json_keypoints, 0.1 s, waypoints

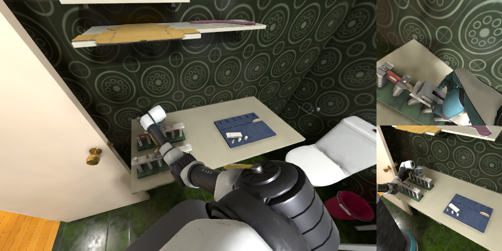R 634 -252 153, 0 0 -100, 94 -34 0, 17, tips 15 24 124, 15 68 125, 7 45 63, -10 43 56, -22 41 51. Base. Head -38 46. Camera 56 -53 764, 55 -43 -72, -62 -79 0
{"arm": {"points": [635.0, -251.7, 272.8, 617.0, -245.5, 152.9, 652.0, -258.3, 152.7], "thumb": [14.9, 24.1, 124.1], "index": [15.0, 67.8, 125.4], "middle": [6.8, 44.8, 63.0], "ring": [-9.9, 42.9, 56.1], "little": [-21.8, 41.4, 50.7]}, "base": [0.0, 0.0, 0.000], "head": [-0.664, 0.800]}

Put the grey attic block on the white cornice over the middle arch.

{"arm": {"points": [632.3, -254.6, 299.4, 610.8, -246.9, 179.5, 652.9, -262.8, 179.4], "thumb": [14.9, 17.7, 124.1], "index": [15.0, 74.9, 125.3], "middle": [6.8, 44.1, 68.9], "ring": [-9.9, 41.4, 59.1], "little": [-20.9, 39.7, 54.3]}, "base": [-0.1, -0.1, 0.000], "head": [-0.656, 0.800]}
